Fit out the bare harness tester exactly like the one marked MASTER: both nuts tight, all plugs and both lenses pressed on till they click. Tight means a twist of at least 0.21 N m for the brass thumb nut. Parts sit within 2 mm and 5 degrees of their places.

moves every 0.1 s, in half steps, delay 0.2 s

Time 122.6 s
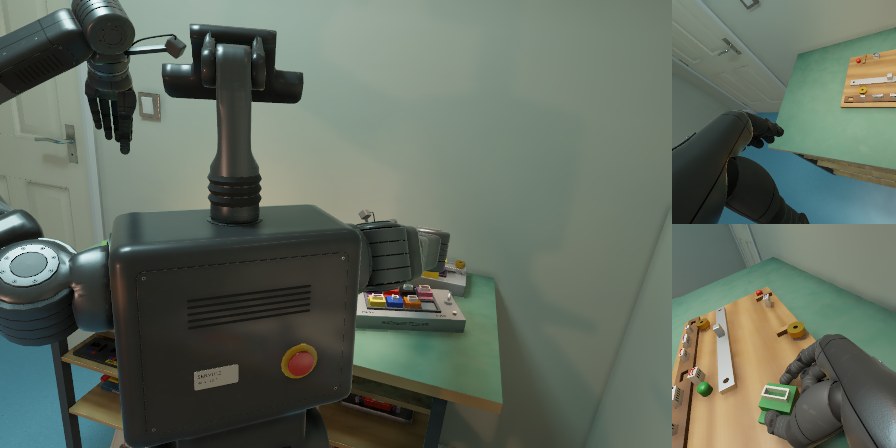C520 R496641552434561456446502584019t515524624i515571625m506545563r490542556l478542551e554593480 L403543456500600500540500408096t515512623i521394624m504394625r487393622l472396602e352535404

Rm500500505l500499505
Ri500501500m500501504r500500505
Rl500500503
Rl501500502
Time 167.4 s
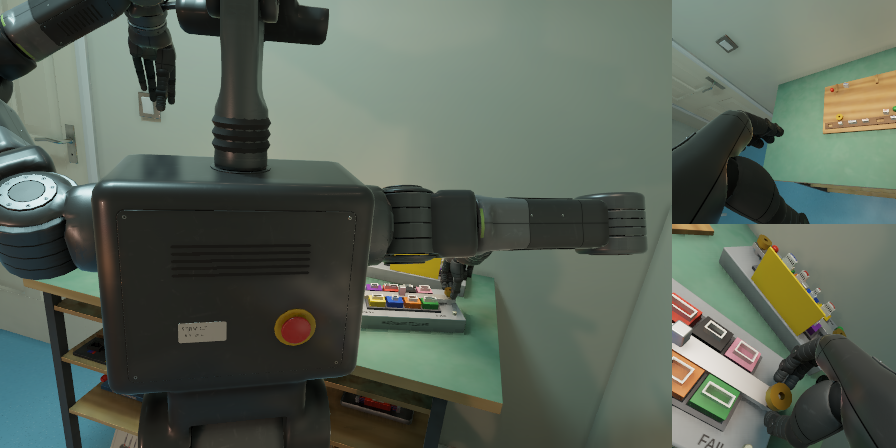C520 R580629504500600500489500599031t515524624i524570625m506570626r490540566l479539560e604549412 L418525467500600500523500403096t515512623i521394624m504394625r487393622l472396602e360518423

R497498501500436500500
R498496499500436500500
R498496499502436501500
R498498499500420500500
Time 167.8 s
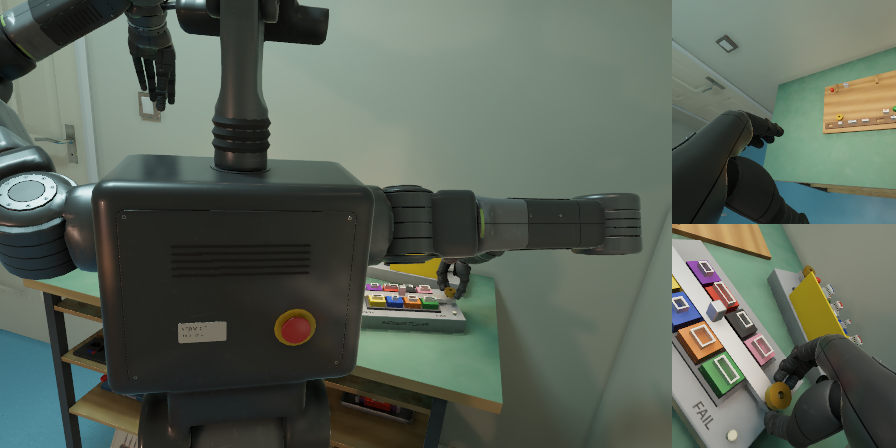C520 R581630504501600499451501587031t515524624i524570625m506570626r490540566l479539560e604550414 L418525467500600500523500403096t515512623i521394624m504394625r487393622l472396602e360518423

R497498501500398500500
R497496503500380500500
R497498503500374500500e448536611
R497498501498370499500
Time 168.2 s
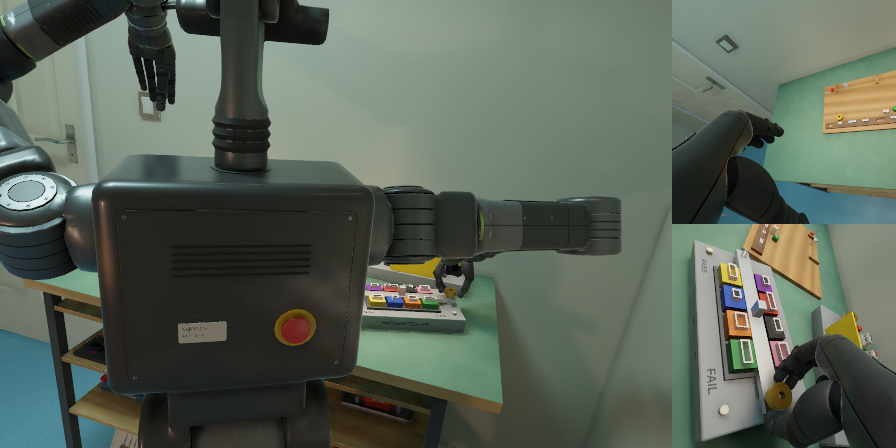C520 R581629504501600500413501549031t515524624i524570625m506570626r490540566l479539560e601554423 L418525467500600500523500403096t515512623i521394624m504394625r487393622l472396602e360518423

R497496501498370499500t500501500m500499500
R497498497498392499500t500505500i500496500m500495500
R497498497498424499500
R501498496499468497500i500496500
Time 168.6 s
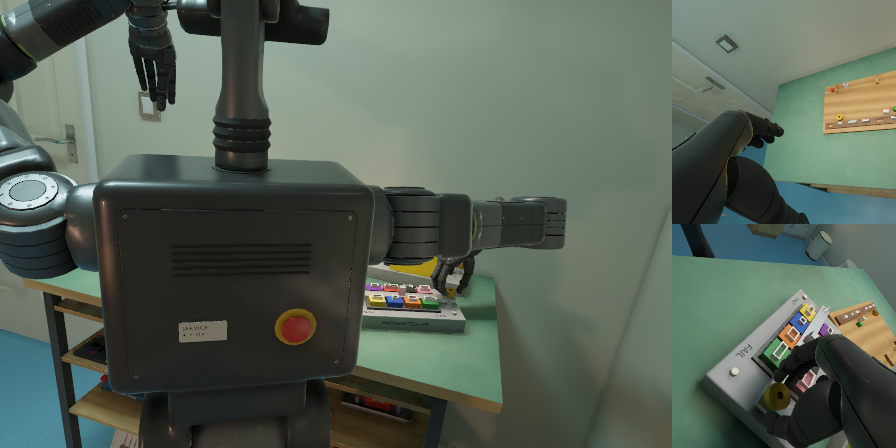C520 R580629505500600501406500465031t515524624i524570625m506570626r490540566l479539560e590561445 L418525467500600500523500403096t515512623i521394624m504394625r487393622l472396602e360518423

R501498498499508497500t500503499i500501500m500499499
R501498496499552497500t501510497i500498499m500497498r500501498l500500498e528490470
R501498496501592498500t501515496i499495498m499494497r500500497
R501498496501618498500t502516495i499494498m499493497l501500497
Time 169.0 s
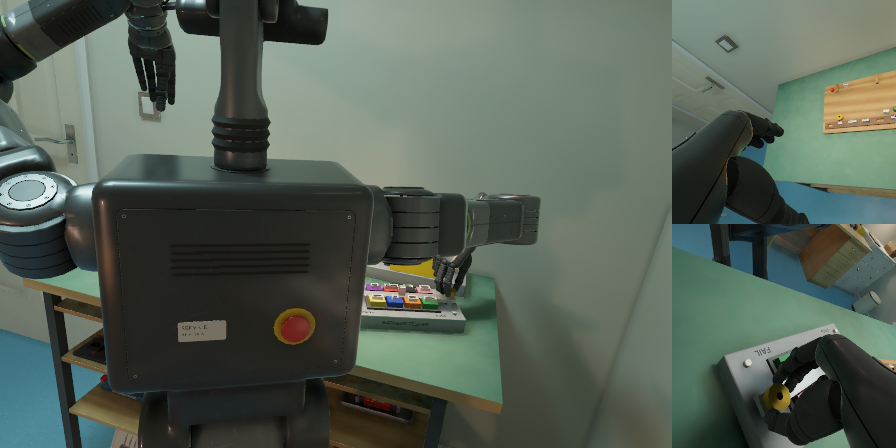C520 R580629505499600500421500439025t515527625i524567625m506566626r490540566l479539560e585563451 L418525467500600500523500403096t515512623i521394624m504394625r487393622l472396602e360518423

R499496496500630500500t503517495i499493498m499492497r500500497l501501497
R498496495500630500500m500492497r500500497
R498496495502628501500t503517495i499492498m500491497r500500497l500500498
R497496497502614501500r500500497l500500498
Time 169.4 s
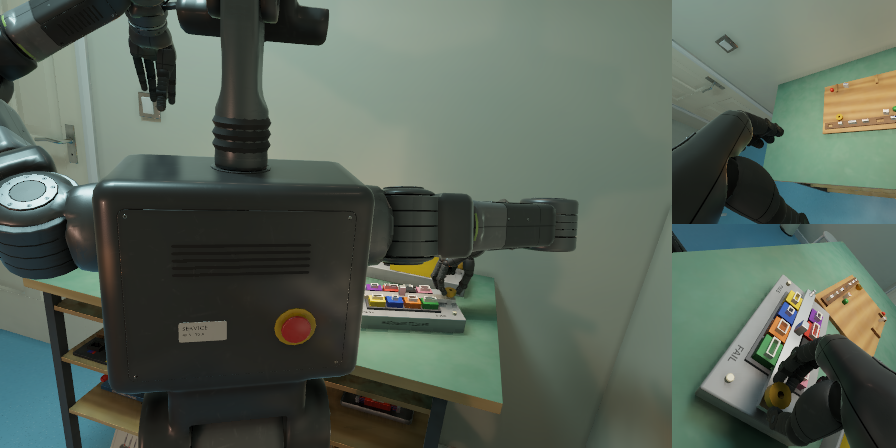C520 R581630505501600500400501506022t514529624i523567624m506566625r490540563l479539557e596559435 L418525467500600500523500403096t515512623i521394624m504394625r487393622l472396602e360518423

R497496497502592501500l500500498
R497496497502574501500r500501497l500501498
R497496497502566501500
R496496499502562501500
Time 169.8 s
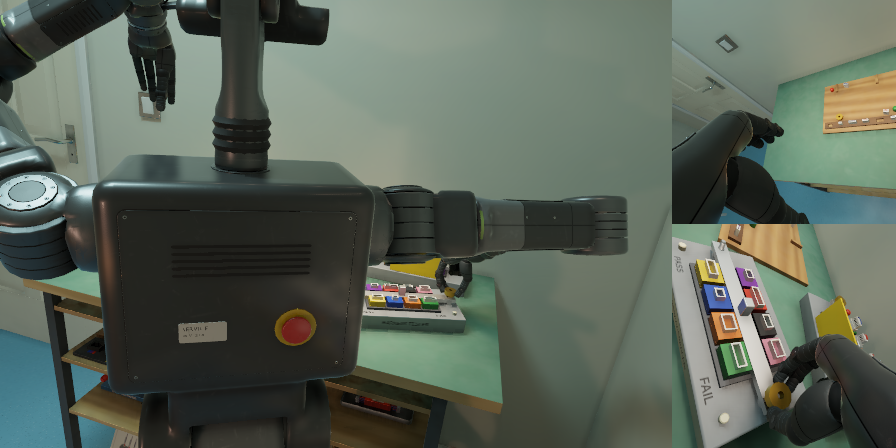C520 R581630504501600499432501574022t514529624i523566624m506565625r490540559l479540554e603552418 L418525467500600500523500403096t515512623i521394624m504394625r487393622l472396602e360519423

R496496499502560501500r499501498l500501498
R494496498501558498500
R494496498501556498500
R494496498500556500500r500502499
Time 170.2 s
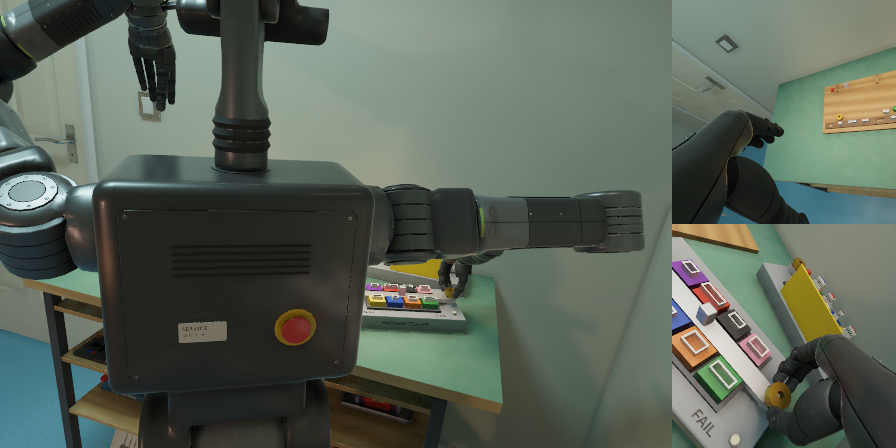C520 R581630504500600499469501595022t515529624i523566625m506565625r490541557l479541552e604549413 L418525467500600500523500403096t515512623i521394624m504394625r487393622l472396602e360519423

R496496499500564500500
R496496501500574500500
R496496501503580499500
R496496501503594499500
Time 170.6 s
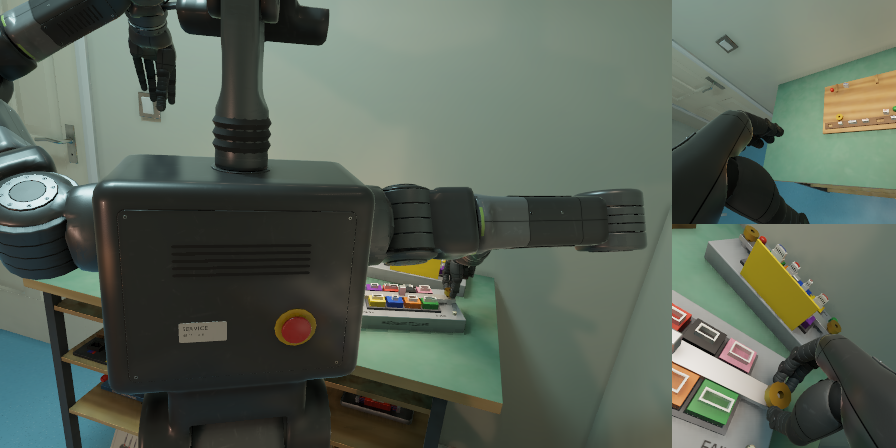C520 R580630504500600499509501600022t515529624i523567625m506566625r490543556l478541551e604549413 L418525467500600500523500403096t515512623i521394624m504394625r487393622l472396602e360518423

R495496502501610498500
R497496503501624498500
R497496503501630498500e456548599
R497496501498630499500
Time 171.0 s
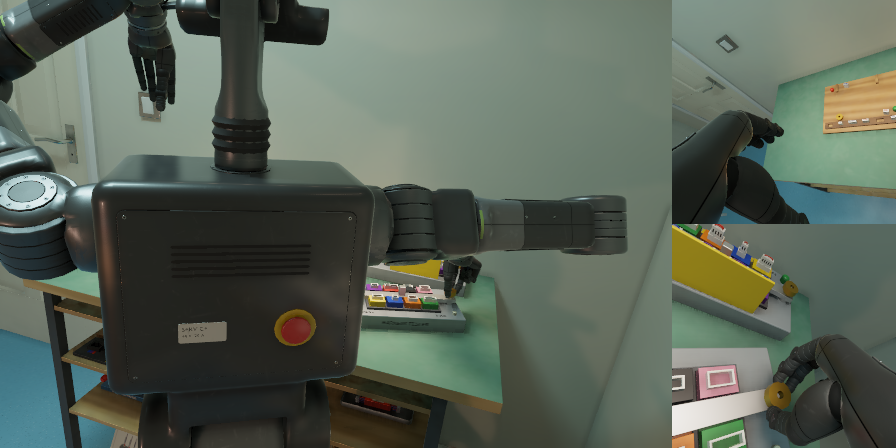C520 R580630504499600500566500575022t515529624i523566625m506565625r490543556l478541551e602554421 L418525467500600500523500403096t515512623i521394624m504394625r487393622l472396602e360518423

R499496504498630499500e443534594
R499496502498630499500
R499496502499630497500t503515496i499494499m500493498
R500496500499606497500t502507498i500498499m500497499e456518552
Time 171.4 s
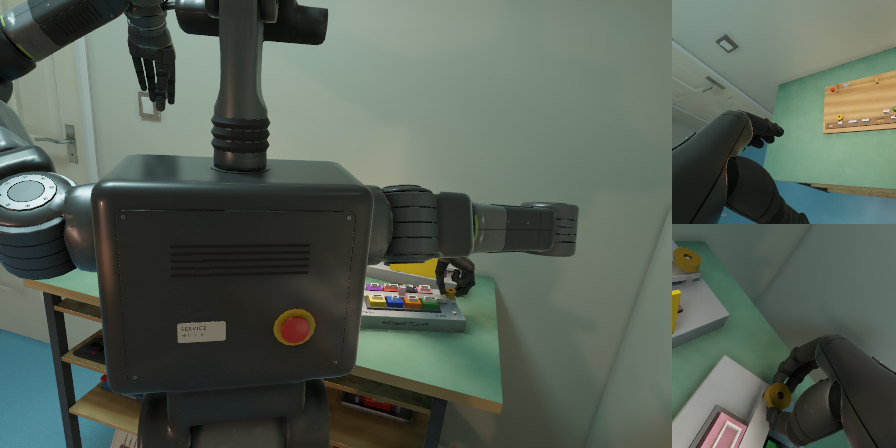C520 R580630504499600500600501497022t515528624i523566624m506565625r490543556l478541551e593562439 L418525467500600500523500403096t515512623i521394624m504394625r487393622l472396602e360518423

R500496500498572499500t501500500i500501500m500500499
R500496500500538500500t501499500i500501500m500501500
Rt500498500i500502500m500501500
R497496497500504500500t500498500i500502500m500501500
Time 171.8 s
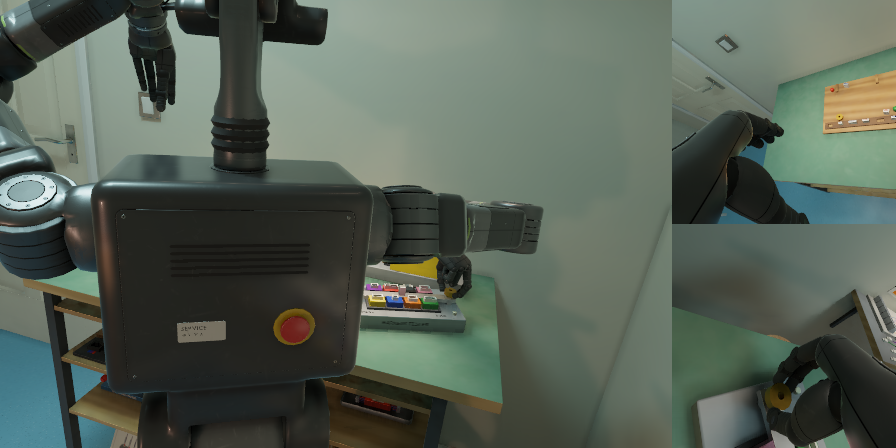C520 R580630505500600500573500432023t514528624i524566624m506566625r490543556l478541551e585566450 L418525467500600500523500403096t515512623i521394624m504394625r487393622l472396602e360518423

R497496497
Ri500499500
hold
hold
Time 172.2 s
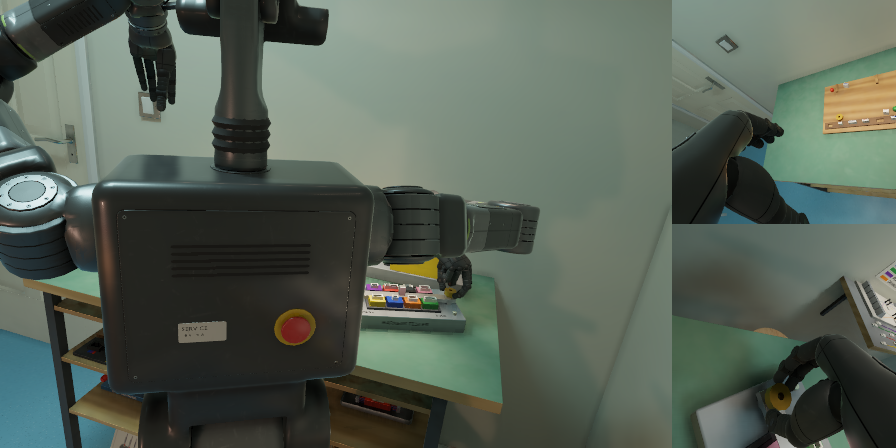C520 R580630505500600500568500427027t514526624i524568625m506568625r490543556l478541551e584566451 L418525467500600500523500403096t515512623i521394624m504394625r487393622l472396602e360518423

R499498497500488500500
R499498497500472500500
R499496497501438498500
R499496497500404500500
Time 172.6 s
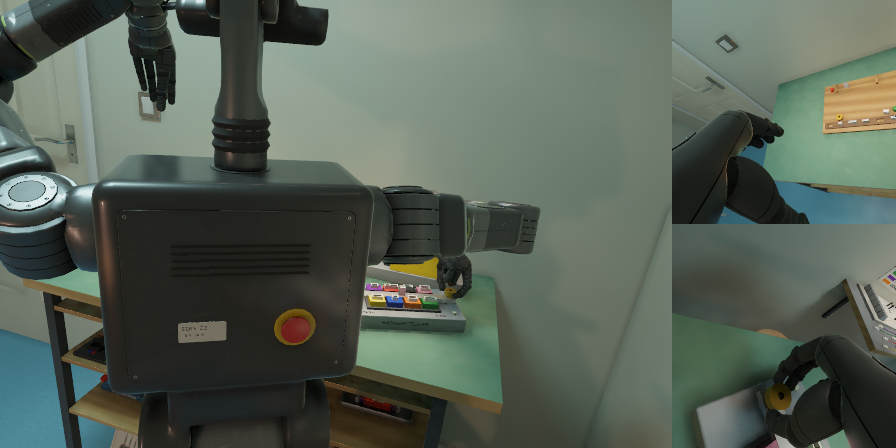C520 R580630505500600500572500430027t514526624i524567625m506568625r490543556l478541551e584566451 L418525467500600500523500403096t515512623i521394624m504394625r487393622l472396602e360518423

R499496496500380500500t500499500m500501500r500499501l500499501
R499498496500372500500
R497498497502374501500
R499498497500372500500i500501500r500499504l501499503
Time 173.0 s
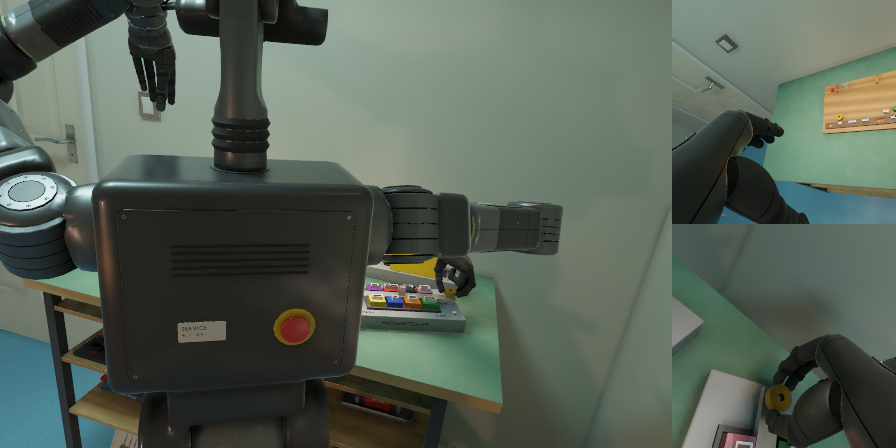C520 R580630504500600500599500490027t514525624i523567625m506569625r490542556l478541551e591563443 L418525467500600500523500403096t515512623i521394624m504394625r487393622l472396602e360518423

R499496497500372500500l501499503
R499496497500372500500r500499504l501499503
R499496497501384503500i500501500
R501496498501402503500t501499500r500499503l500500503
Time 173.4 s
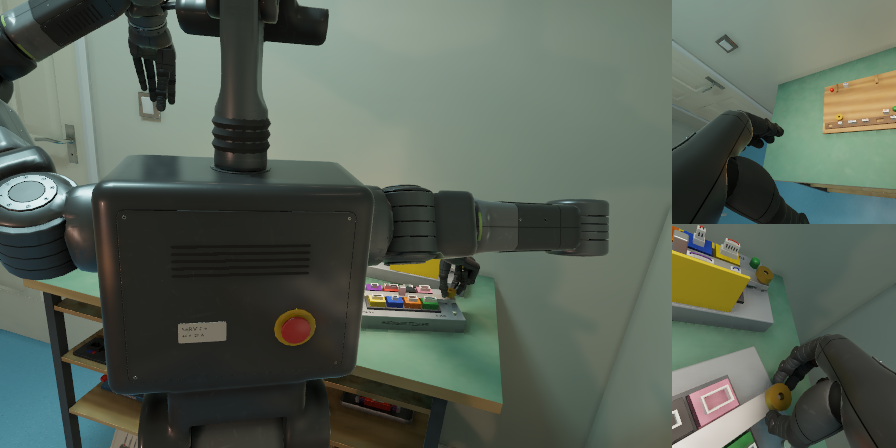C520 R580630504501600499571500570029t514525624i524568625m506569625r490541560l479539554e600556426 L418525467500600500523500403096t515512623i521394624m504394625r487393622l472396602e360518423

R500496500501416503500r500500502
R500496500501426503500r500500502l500500502
R499496502501436503500i500500501r500500502
R501496503502442501500
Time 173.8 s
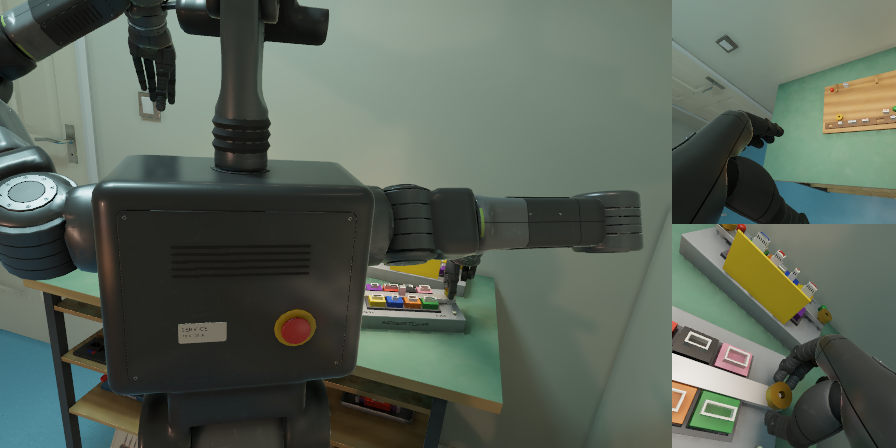C520 R580630504501600499512501599030t515524624i524569625m506570625r490540563l478539557e604549414 L418525467500600500523500403096t515512623i521394624m504394625r487393622l472396602e360519423

R502498501502444501500l500500501
R502498501500442500500r500500501
R500498500500440500500r500500501l500500501
R497498501500436500500r500500501l501500501
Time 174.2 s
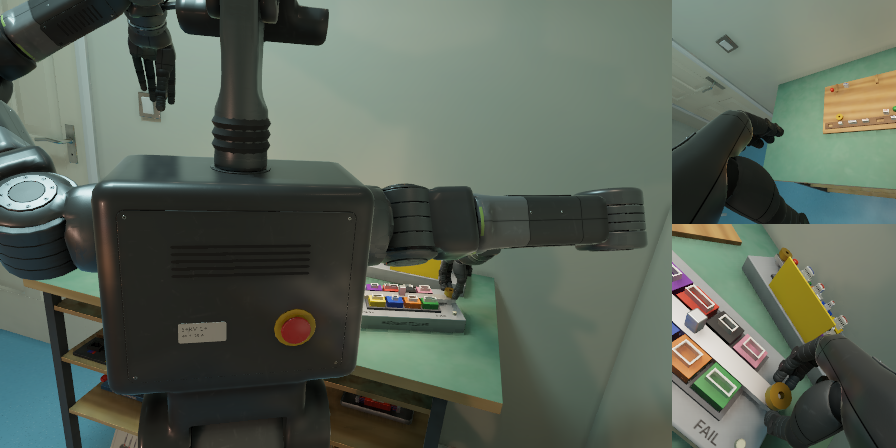C520 R580630504500600500472500596030t515524624i524570626m506569625r490540564l478539558e604548413 L418525467500600500523500403096t515512623i521394624m504394625r487393622l472396602e360519423

R497496501502434501500
R496496501502430501500m500501500
R498496499500414500500
R498498499500394500500e475536578
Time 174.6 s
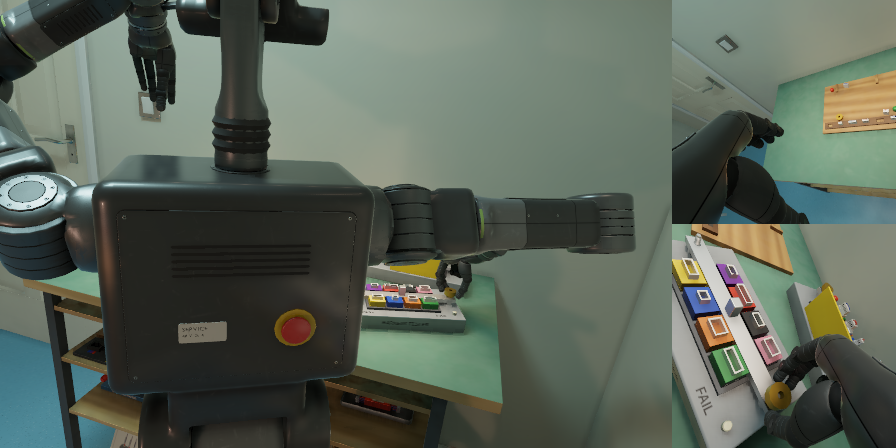C520 R581630504500600500434500575030t515524624i524570626m506569625r490540565l479539559e603551416 L418525467500600500523500403096t515512623i521394624m504394625r487393622l472396602e360519423

R497498501500378500500
R497496503500372500500
R497500501499370497500
R497498501499374497500t500501500i500496499m500498500e425524605
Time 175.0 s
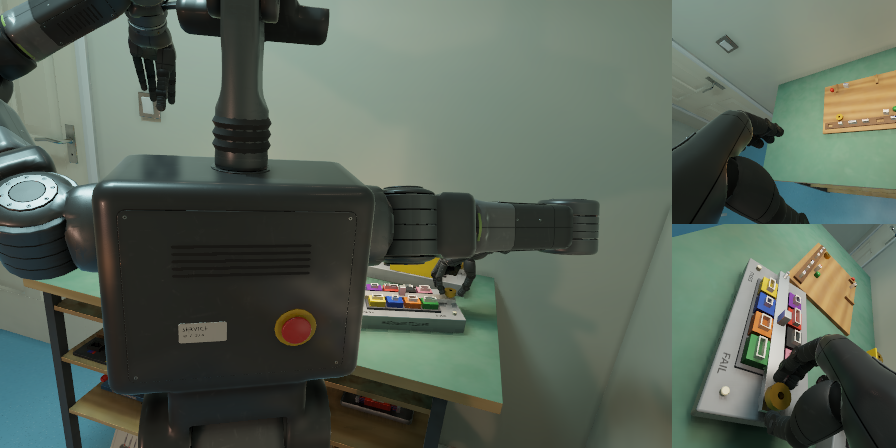C520 R581629504500600501401500512031t515524624i524570626m506570625r490540566l479539559e599557430 L418525467500600500523500403096t515512623i521394624m504394625r487393622l472396602e360518423

R498496499499400497500t500504500m500495500
R499496497497436497500
R501498496497482497500t500499500i500499500m501500500
R501498496499520497500t500503499i500497499m500500499
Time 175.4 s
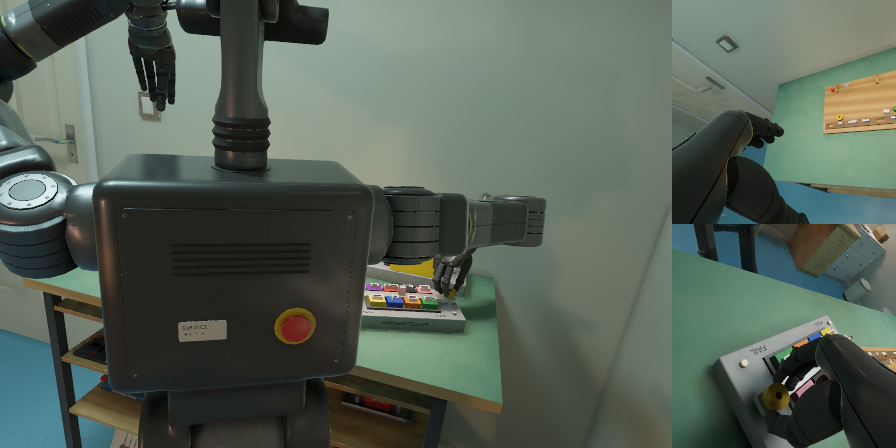C520 R580629505499600501420500440027t515526624i524568625m506567625r490540566l479539559e586562449 L418525467500600500523500403096t515512623i521394624m504394625r487393622l472396602e360518423

R501500496501566498500t501510498i499495499m500497498r500500497l500500498
R501500496500602500500t501513497i499493498m500494498l500500497
R501496496500622500500t501513496i499493498m500494498
R499496496502628501500t503514496i499491498m500494498r500500497l501501497
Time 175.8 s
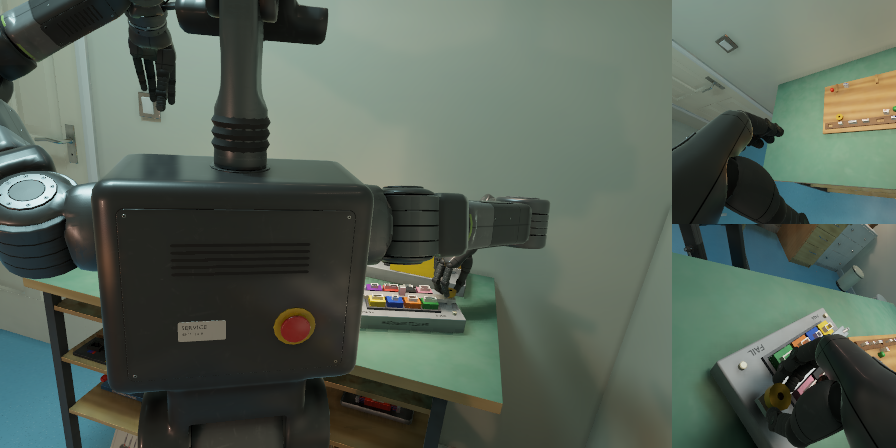C520 R580630505501600500408501460023t514529623i524567625m506566624r490540564l479539558e587563448 L418525467500600500523500403096t515512623i521394624m504394625r487393622l472396602e360518423

R497496497502628501500
R497496497502626501500t504515496i498490498m500492498r500500497l501501498
R497496497502608501500t504516496r500500497l500500498
R497496497502586501500i498489497l500500498
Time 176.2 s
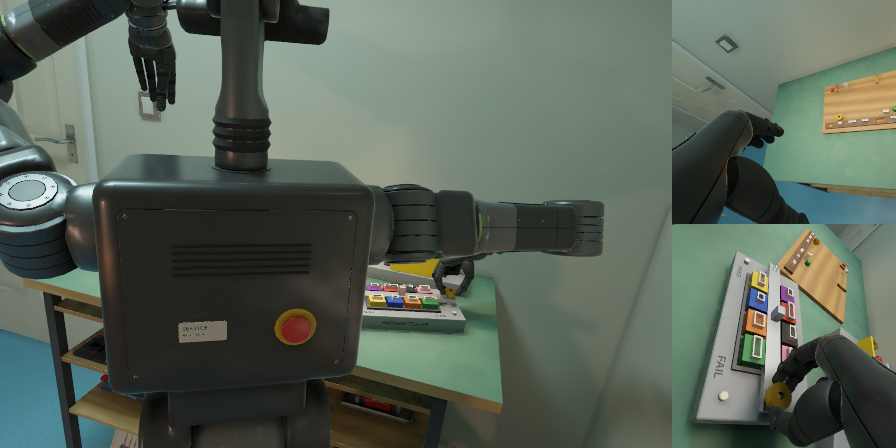C520 R581630504501600499410501543021t514529623i524566625m506565624r490540561l479540555e600557428 L418525467500600500523500403096t515512623i521394624m504394625r487393622l472396602e360518423

R499496497502570501500r500501497l500500498e511482462
R499498497502564501500t504513497i499491498m499494498l500501498
R497498497500562500500t504511497i499492498m499495498
R496498499500558500500t503507498i499494499m499497499r499501499
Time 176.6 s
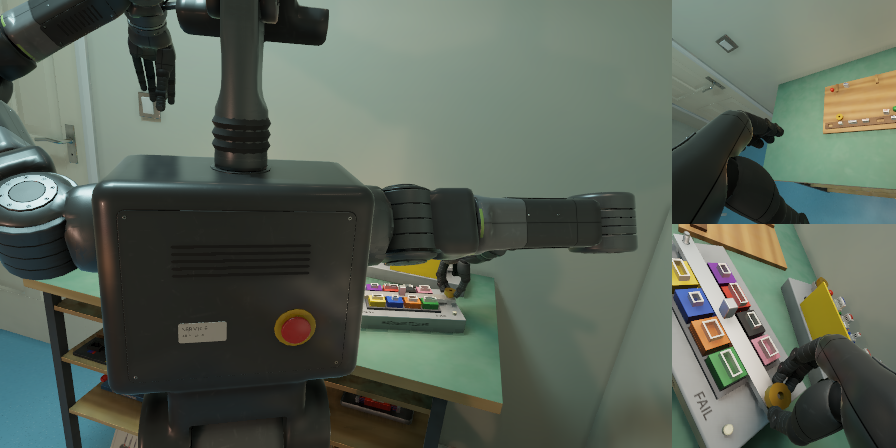C520 R581630504500600499448501586021t514530624i524566625m507565625r491541558l479540552e603550416 L418525467500600500523500403096t515512623i521394624m504394625r487393622l472396602e360519423

R496498499500556500500m500497499l500501499
R496498499501556498500t503506498i499495498r499501499
R496498499501560498500t503503500i499495499m500499500r500501499
R496498499500568500500t503504499i499494498m500498499r500501500l500500501
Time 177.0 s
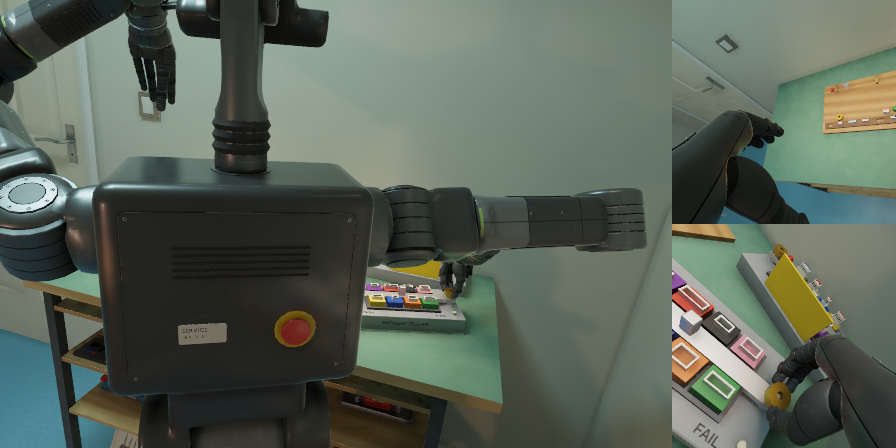C520 R580630504500600499485501599022t515529624i524567626m506565625r490542556l478541551e604548413 L418525467500600500523500403096t515512623i521394624m504394625r487393622l472396602e360519423

R496498499500576500500t503508498i499492498m500496499
R496498501500584500500t502512497i498491498m500495498
R496498501501600498500
R496498501501616498500t502513496i498490497m500494498l500500499e478542575
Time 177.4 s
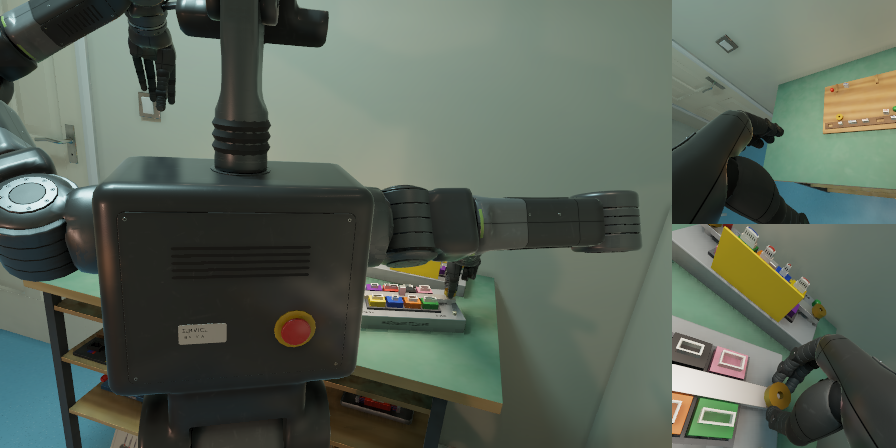C520 R580630504500600500532501595022t516529624i524566625m506565625r490542556l478542552e604549414 L418525467500600500523500403096t515512623i521394624m504394625r487393622l472396602e360519423

R497498501501626498500t503512497i499491498m500495499
R497498501498630499500t503511497i499492498m500496499r500501499e455544598
R497498501498630499500t503511497i499493498m500497499
R497496501498630499500t503509498i499494498m500498499
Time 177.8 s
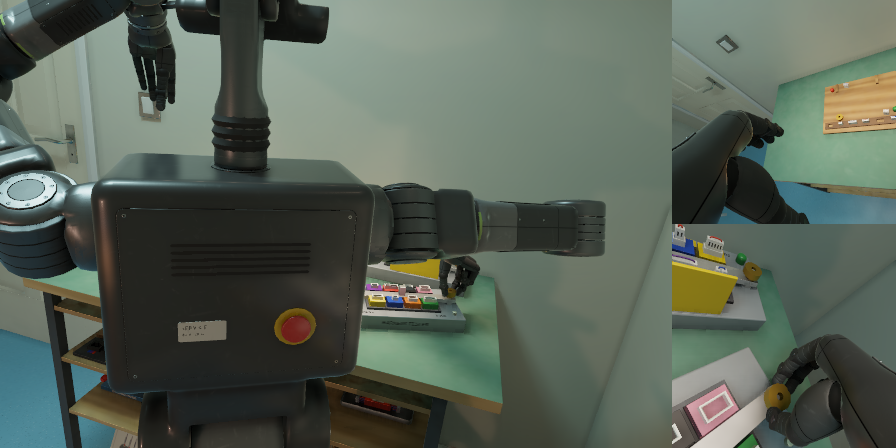C520 R580630504500600501590500544021t515528624i524565625m506564625r490543556l478542551e600557427 L418524467500600500523500403096t515512623i521394624m504394625r487393622l472396602e360518423

R497498501498628499500t503508499i499495499m500499500e442534581
R497498501498624499500t503506499i499497499
R497496501498596499500t501502500i500499500m500499500
R498498499498564499500t501500500i500501500m500500499
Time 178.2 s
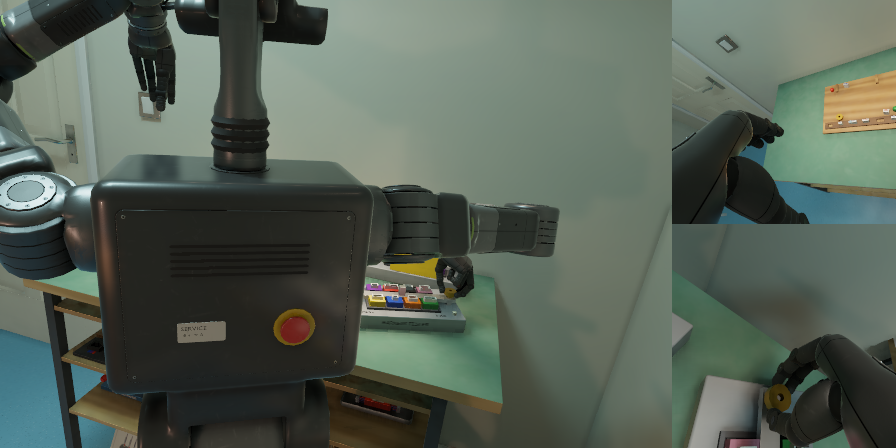C520 R580630504500600501591500459022t514527624i524565625m506564625r490543556l478542551e590565444 L418525467500600500523500403096t515512623i521394624m504394625r487393622l472396602e360518423

R496498499497530501500t501499500i500501500m500501500
Rt501498500i500502500m500501500
Rt501498500i500503500m500502500
Ri500502500
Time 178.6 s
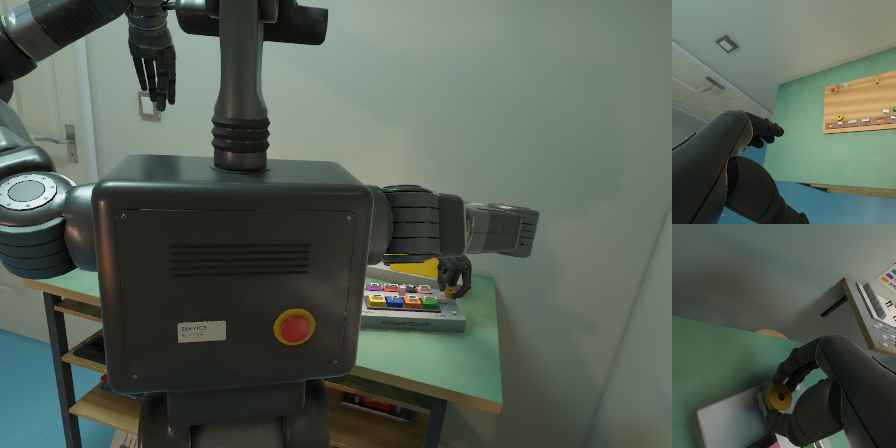C520 R580630505501600500568499427025t514526624i524566625m506566625r490543556l478542551e584568450 L418525467500600500523500403096t515512623i521394624m504394625r487393622l472396602e360518423

hold
Ri500501500m500502500r500499502l500499501
Rr500496504l501497503
Ri500501500r500499505l500499504
Rm501501500r500499503l501499503
Rr500501505l501500506
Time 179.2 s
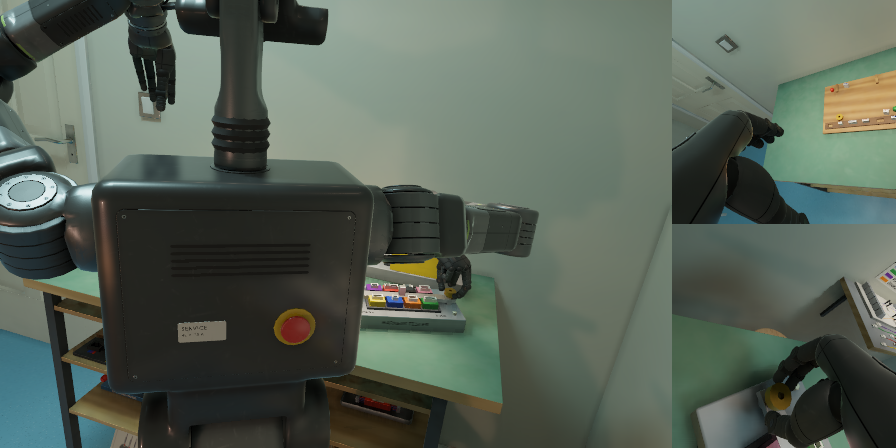C520 R580630505500600500569500427029t514524624i524569626m506569625r490542557l478541552e584568451 L418525467500600500523500403096t515512623i521394624m504394625r487393622l472396602e360518423

hold
hold
R498496499502486501500r500500502
R498496499502464501500
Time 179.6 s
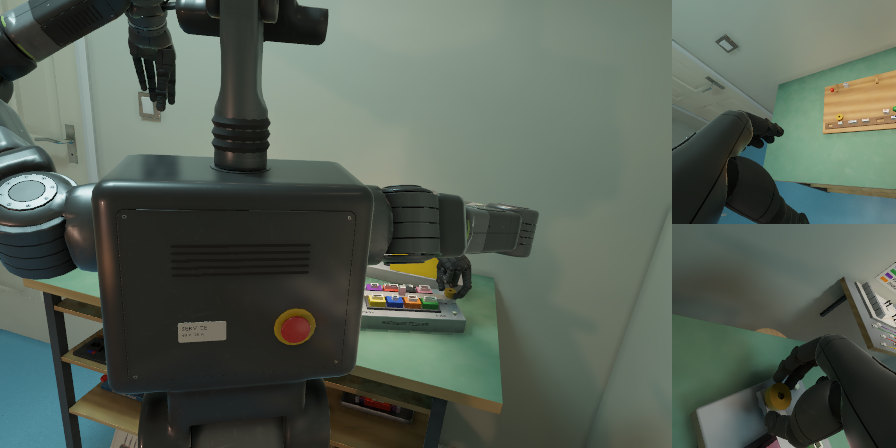C520 R580630505500600499569500427030t514524624i524569626m507570625r490541563l479539558e584568451 L418525467500600500523500403096t515512623i521394624m504394625r487393622l472396602e360518423

R499498497500430500500r500499501
R499498496501402498500r500499501e541472455
R499496496501386498500
R499496496500384500500
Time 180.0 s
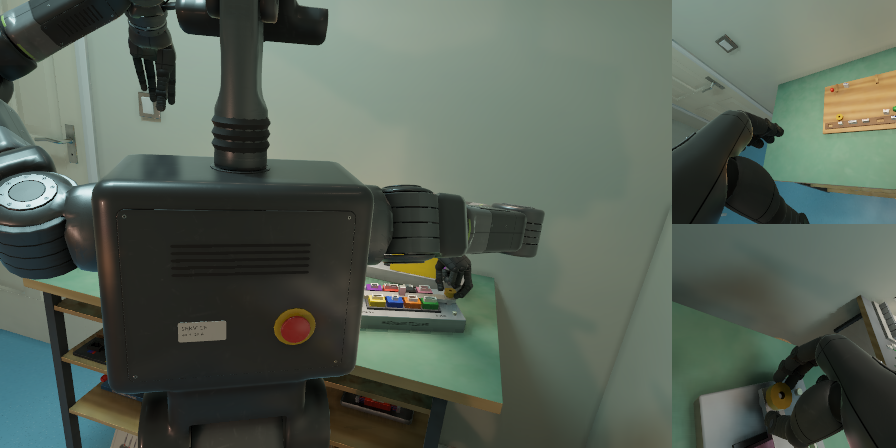C520 R580630505500600500584500445030t514524624i524570626m507570625r490541565l479539559e586567448 L418525467500600500523500403096t515512623i521394624m504394625r487393622l472396602e360518423

R499496497500382500500
R499498497500380500500
R499498497500382500500
R499496497500384500500
